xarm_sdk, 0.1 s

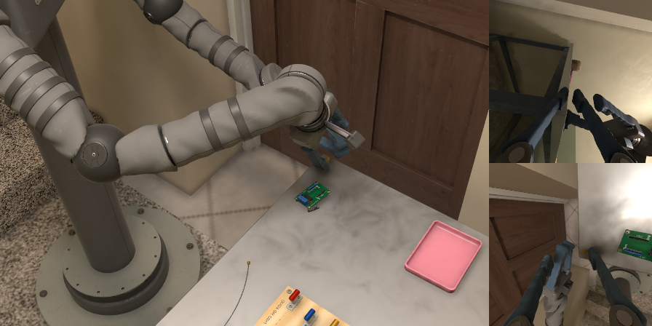R 675 -182 37, 21 45 -87, -36 -79 -50, 76. L 697 -156 2, 67 -74 0, 0 0 100, 10. Camera 696 -1066 917, -15 67 -72, 99 14 -7
right.set_servo_cartesian([675.4, -182.1, 37.0, -150.2, -0.2, -24.4])
right.set_gripper_position(521)
left.set_servo_cartesian([697.3, -155.6, 1.5, 90.0, 0.1, 41.8])
left.set_gripper_position(66)

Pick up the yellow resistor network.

right.set_servo_cartesian([674.9, -184.9, 37.4, -149.9, 0.2, -22.6])
left.set_servo_cartesian([692.3, -156.1, 1.0, 90.0, 0.1, 44.4])
left.set_gripper_position(67)
